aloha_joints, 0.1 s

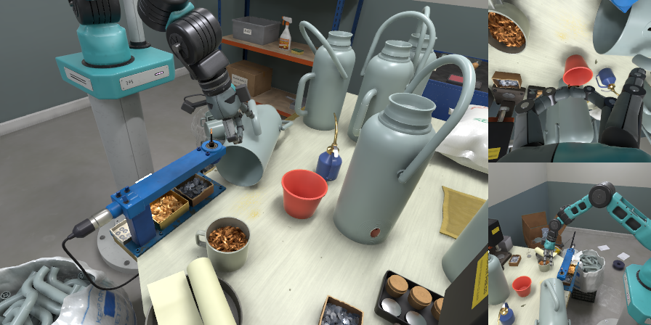R joints 15 52 85 -22 28 -124, 632 -58 233, 29 26 -92, -53 84 7, 0, tips 0 -7 108, 19 80 114, 0 6 109, -19 80 114. Camera 955 -477 565, -48 64 -60, 78 62 4
[0.263, 0.910, 1.479, -0.381, 0.497, -2.156, 0.00, 0.000, -0.007, 0.108, 0.019, 0.080, 0.114, 0.000, 0.006, 0.109, -0.019, 0.080, 0.114]

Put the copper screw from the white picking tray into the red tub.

[0.196, 0.978, 1.360, -0.382, 0.504, -2.092, 0.00, 0.000, -0.004, 0.106, 0.019, 0.080, 0.114, 0.000, 0.003, 0.107, -0.019, 0.080, 0.114]
